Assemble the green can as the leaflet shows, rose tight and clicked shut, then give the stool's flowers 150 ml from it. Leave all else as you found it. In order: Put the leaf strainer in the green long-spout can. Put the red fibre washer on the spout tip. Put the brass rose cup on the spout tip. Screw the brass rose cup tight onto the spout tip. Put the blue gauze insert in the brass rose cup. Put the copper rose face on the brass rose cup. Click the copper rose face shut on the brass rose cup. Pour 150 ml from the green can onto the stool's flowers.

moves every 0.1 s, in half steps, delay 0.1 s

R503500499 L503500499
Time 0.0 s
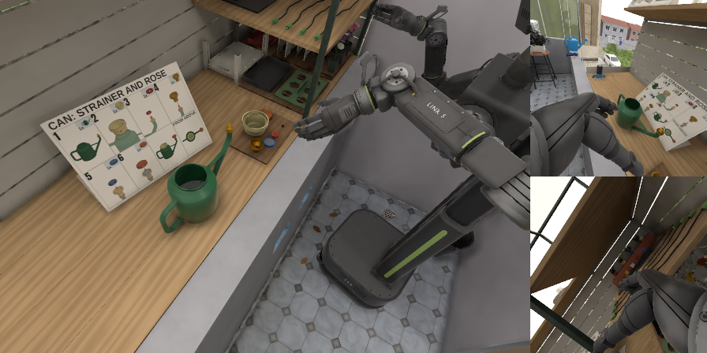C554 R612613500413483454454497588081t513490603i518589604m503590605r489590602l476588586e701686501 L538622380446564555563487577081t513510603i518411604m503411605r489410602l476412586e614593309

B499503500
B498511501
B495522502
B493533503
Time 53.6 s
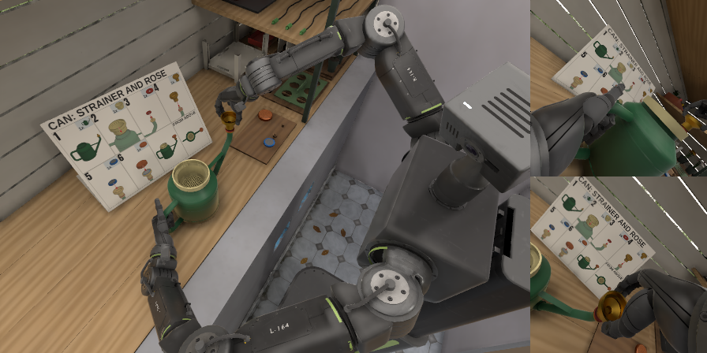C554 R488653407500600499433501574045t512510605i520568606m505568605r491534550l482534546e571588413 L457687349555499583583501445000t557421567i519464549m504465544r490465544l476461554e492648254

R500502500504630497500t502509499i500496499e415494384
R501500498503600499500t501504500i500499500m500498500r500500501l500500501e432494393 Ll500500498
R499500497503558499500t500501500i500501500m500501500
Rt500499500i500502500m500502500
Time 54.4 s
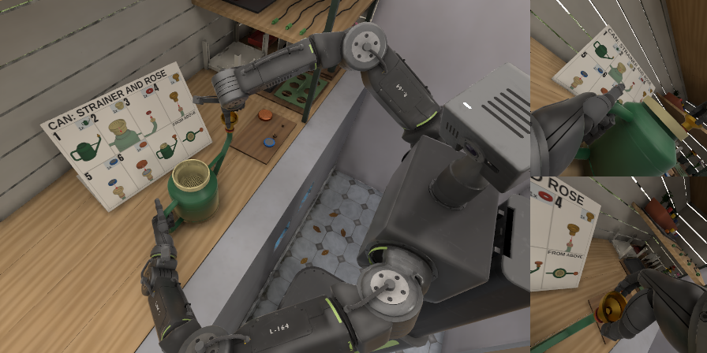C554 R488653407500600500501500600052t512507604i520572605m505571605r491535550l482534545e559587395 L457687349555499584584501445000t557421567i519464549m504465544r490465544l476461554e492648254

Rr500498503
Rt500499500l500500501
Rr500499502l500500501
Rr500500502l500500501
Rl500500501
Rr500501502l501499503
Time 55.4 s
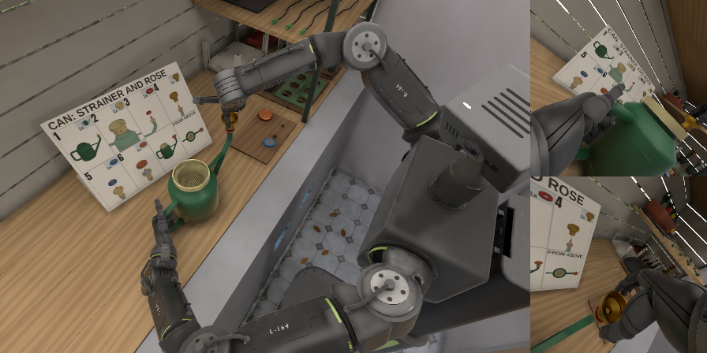C554 R488653407500600500496500600058t512504604i520574605m505575605r491534555l482533550e560586396 L457687349555499583583501445000t557421567i519464549m504465544r490465544l476461554e492648254

R503500499500380500500e576502609
R504500500499372502500
R503498499499370502500
R503498499497368501500e573536593
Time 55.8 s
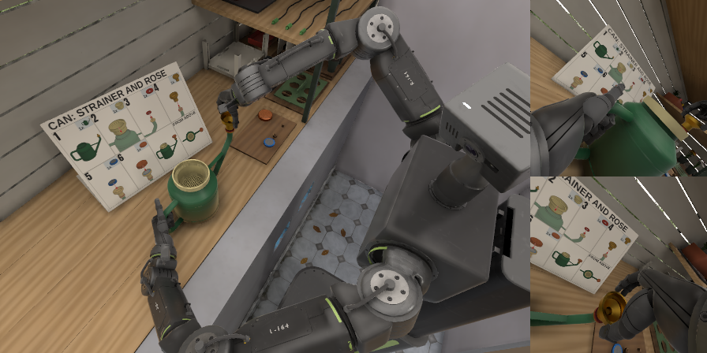C554 R488653407501600500430500571058t512504604i520574605m505575605r491534555l482533550e573588414 L457687349555499583583501445000t557421567i519464549m504465544r490465544l476461554e492648254

R503500499497368501500
R504500502499368502500
R503500504499370502500
R502500505499370502500
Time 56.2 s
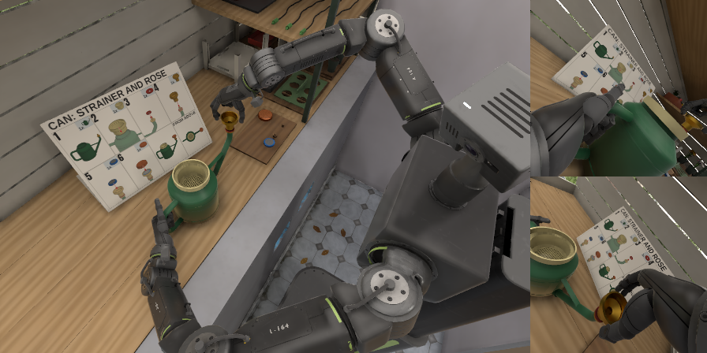C554 R488653406501600501400501500058t512504604i520574605m505575605r491534555l482533550e582598427 L457687349555499583583501445000t557421567i519464549m504465544r490465544l476461554e492648254

R501500503497370501500
R501502503497368501500e451586499
R502502501497368501500e429562471
R501502498495374502500
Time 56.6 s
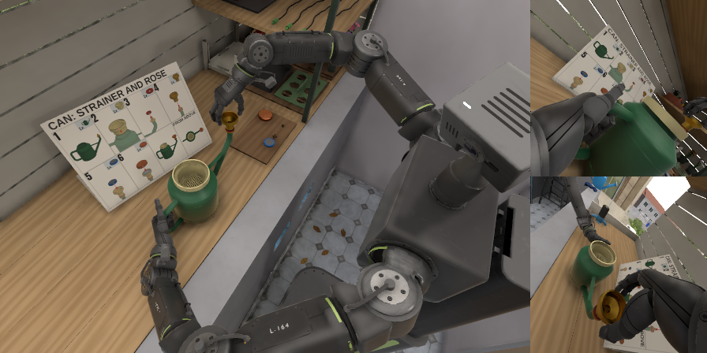C554 R488653407501600502429502430058t512504604i520574605m505575605r491534555l482533550e576613429 L457687349555499584584501445000t557421567i519464549m504465544r490465544l476461554e492648254

R502500496495410502500
hold
hold
Rt500503500i500498500m500497500
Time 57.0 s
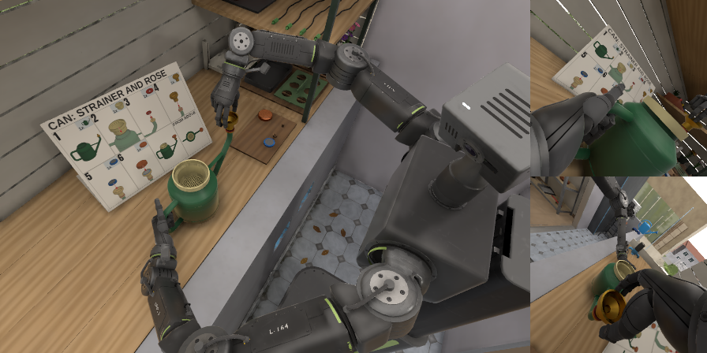C554 R488653407500600500462500408058t512504604i520574605m505575605r491534555l482533550e567617423 L457687349555499584584501445000t557421567i519464549m504465544r490465544l476461554e492648254

Rt500505500i500496500m500495500
Rt500505500i500496500
Rt500505500i500496500m500495500
Rt500505500i500498500m500497500
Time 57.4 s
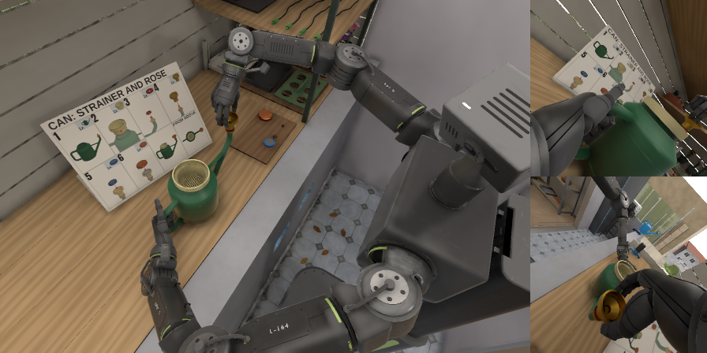C554 R488653407500600500461500408048t513510605i520570605m505569605r491534555l482533550e567617423 L457687349555499583583501445000t557421567i519464549m504465544r490465544l476461554e492648254

Rt501516498i499492499m500492498r500500498l500500499
Rt502529493i499485498m500486496l500500498
Rt503532491i499483497m500485495r500500497
R501500498500506500500t502525495i499488499m500489498l501500498
R501500498502544501500t501519497i499489499r500500498l501501498e533482527
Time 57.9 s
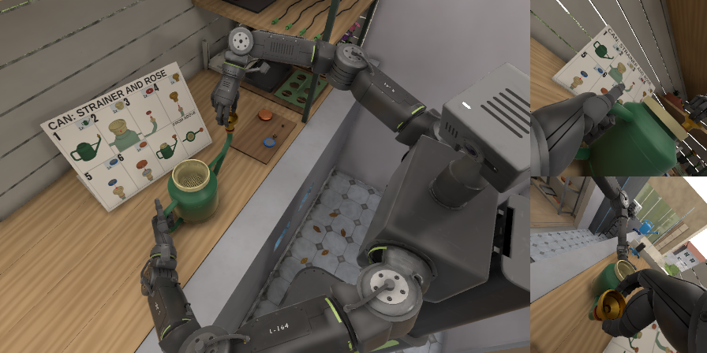C554 R488653407500600500461500408043t513512604i520569605m505567605r492534553l482533548e567617423 L457687349555499583583501445000t557421567i519464549m504465544r490465544l476461554e492648254

R503500499502586501500t501514498i499492499m500493499r500500498
R503502499500616500500t501511499i499494500m500495500r500500498l500500498e580446545
R503502499499628502500t501508499i499496500m500497500r500500498l500500498
R504500497499630502500t501507499m500498500r500500498
